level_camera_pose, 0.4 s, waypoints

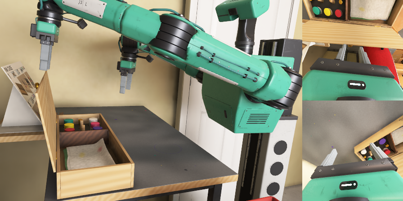R -102 158 1015, -8 100 0, -11 0 -99, 108. L -313 56 709, -11 99 -3, 28 0 -96, 41. Base. Camera 351, 1 20 98, 100 -6 0
R475540504492600500489500401108 L422514427489599497528500404041 B500500500

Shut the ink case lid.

R475539508492600500496499400108 L415514429487599495536500407044
